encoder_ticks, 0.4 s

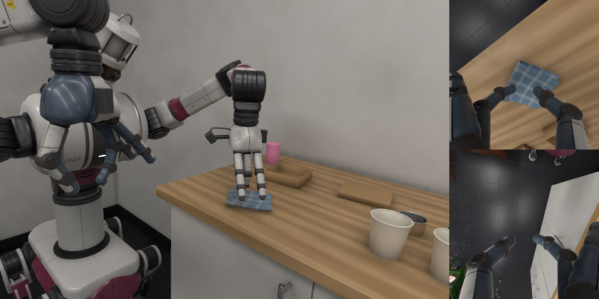R joints 154 32 79 77 -63 -104 -57, 661 -200 163, 0 0 -100, -22 98 0, 29, tips 0 -24 145, 23 103 129, 0 23 146, -23 103 129. L joints 156 28 61 86 -57 -88 10, 658 170 66, -3 5 -100, -79 61 6, 29, tips 0 25 145, 23 -100 131, 0 -22 146, -23 -100 131. Torso joints 60. Camera 1054 -347 315, -64 72 -25, 74 67 5
3800,2412,2943,2922,1335,865,1396,29,0,-24,145,23,103,129,0,23,146,-23,103,129,3823,2364,2745,3023,1397,1050,2163,29,0,25,145,23,-100,131,0,-22,146,-23,-100,131,60

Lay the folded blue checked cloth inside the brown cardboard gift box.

3798,2412,2941,2921,1335,866,1395,30,0,-25,145,23,102,130,0,23,147,-23,102,129,3768,2340,2770,3038,1357,1059,2009,15,0,17,144,23,-100,131,0,-12,145,-23,-98,132,61
